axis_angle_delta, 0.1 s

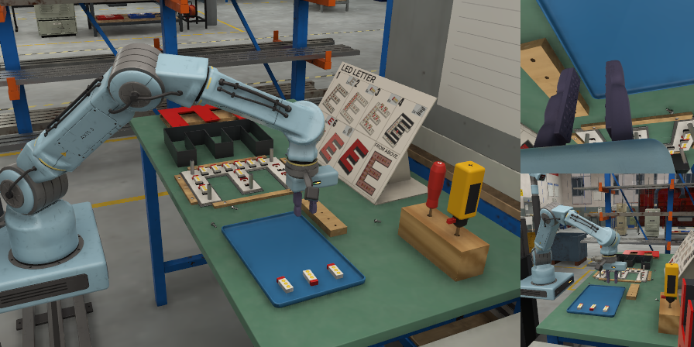R 581 -289 86, 1 0 -100, -100 3 -1, 25. Base. Camera 124 -1144 622, 35 83 -42, 92 -39 1

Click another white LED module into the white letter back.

position: 0.1 -5.5 -0.2; rotation: -0.93 -0.36 -0.01 0.1
base: 0.0 0.0 0.0
